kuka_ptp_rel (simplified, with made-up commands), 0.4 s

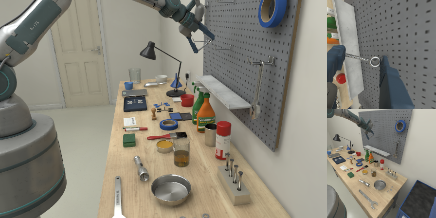R joints 21 40 68 151 -19 -28, 828 -342 536, 70 -43 -57, 18 -66 73, 82. Torso joints 449. Camera -217 -880 644, 73 58 -37, 61 -79 -3

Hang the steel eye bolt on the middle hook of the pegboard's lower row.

PTP_REL {A1 0.76, A2 2.16, A3 -1.31, A4 -2.74, A5 1.50, A6 3.02}
GRIP(71.9)
